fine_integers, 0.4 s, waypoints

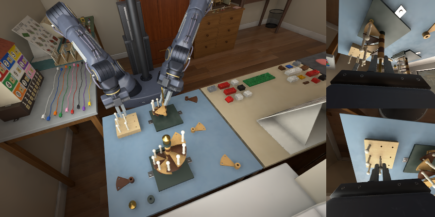R 391 -201 836, 17 3 -98, -17 99 0, 9. L 411 0 857, 32 -52 -80, 85 52 0, 18. Base. Camera 919 -126 1363, -67 16 -72, 32 94 -9
39114,-20115,83614,-2531,29578,250,943,41137,-15,85704,12426,22152,-4151,1752,0,0,0

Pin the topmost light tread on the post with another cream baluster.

39084,-20024,85191,-2535,29576,243,0,41102,-1,85561,12446,22193,-4157,0,4,-2,0
